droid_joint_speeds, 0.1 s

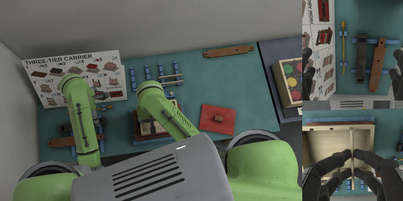R joints -37 -56 92 73 56 -141 2, 310 -17 226, 0 2 -100, 1 100 2, 0, tips 18 -8 146, 18 8 146, -18 8 146, -18 -8 146. L joints 2 -33 60 86 60 -147 58, 391 210 173, 0 0 -100, -100 0 0, 126, tips 18 74 147, 18 -74 147, -18 -74 147, -18 74 147. Torso joints 830. Base. Camera 94 4 1235, 26 -3 -96, -15 -99 -1

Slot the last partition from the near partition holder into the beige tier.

[-0.01, 0.11, -0.23, 0.09, -0.06, 0.08, -0.05, 1.00, 0.000, 0.000, 0.000, 0.000, 0.000, 0.000, 0.000, 0.000, 0.000, 0.000, 0.000, 0.000, 0.00, -0.05, 0.07, -0.05, -0.05, 0.06, -0.05, 0.00, 0.000, 0.000, 0.000, 0.000, 0.000, 0.000, 0.000, 0.000, 0.000, 0.000, 0.000, 0.000, 0.002, 0.000, 0.000, 0.00]
